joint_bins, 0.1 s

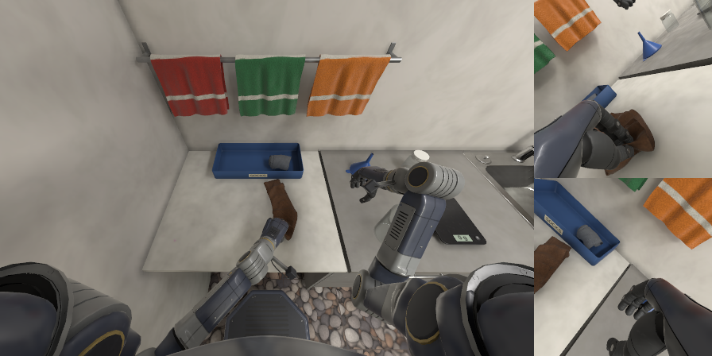R joints 37 21 -11 117 24 -104 -20, 435 -305 490, 0 0 -100, 99 14 0, 43, tips 15 18 124, 21 75 125, 4 76 125, -13 76 122, -28 78 109. L joints -18 -14 -26 98 -35 -29 33, 372 -61 308, 34 -18 -92, -81 44 -38, 0, tips 15 -39 125, 22 -52 126, 4 -52 126, -13 -47 122, -28 -49 109. Torso joints 752. Base. Head 0 52. Camera 108 -1 984, 62 0 -79, 0 -100 0

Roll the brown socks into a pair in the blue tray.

128 128 128 128 128 128 128 113 128 128 128 128 128 128 128 128 128 128 128 128 128 128 128 125 125 131 131 135 129 120 0 128 128 128 128 128 128 128 128 128 128 128 128 128 128 128 128 128 128 128 128 128
